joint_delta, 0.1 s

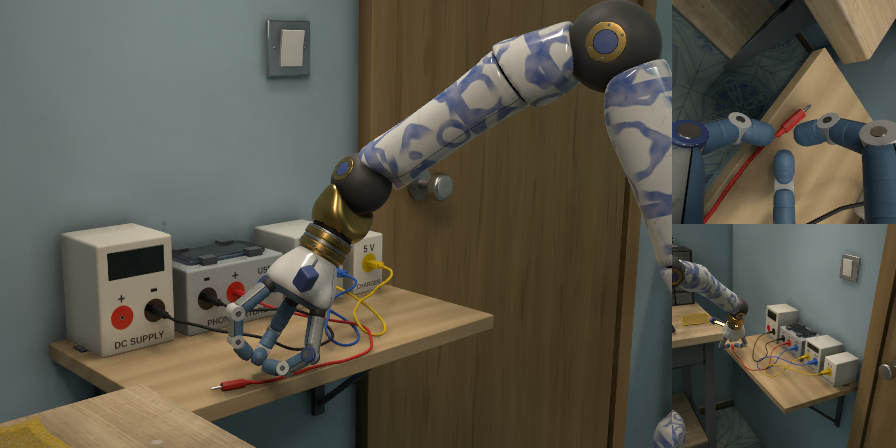R joints -1 20 20 108 36 39 -23, 499 268 29, 14 55 -82, 94 18 29, 19, tips 0 -18 132, 15 9 132, -15 9 133. Torso joints 382. Base. Camera -285 869 398, 72 -67 -20, -68 -73 0

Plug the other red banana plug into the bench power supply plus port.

R497506500497499496501501t500500500i500500500m500500500 B500500500
